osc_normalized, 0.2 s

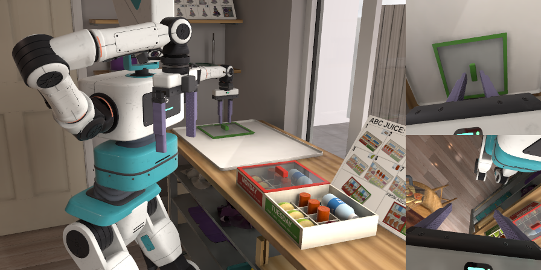R 316 -197 1098, 0 0 -100, 0 100 0, 128. L -31 830 861, 0 0 -100, -63 -78 0, 40. Base. Camera 812 -992 1394, -45 84 -29, 88 47 0

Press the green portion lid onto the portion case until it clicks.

[0.000, 0.000, 0.000, 0.000, 0.000, 0.000, -1.00, -0.003, 0.000, -0.079, 0.000, 0.000, 0.000, 0.38, 0.000, 0.000, 0.000]
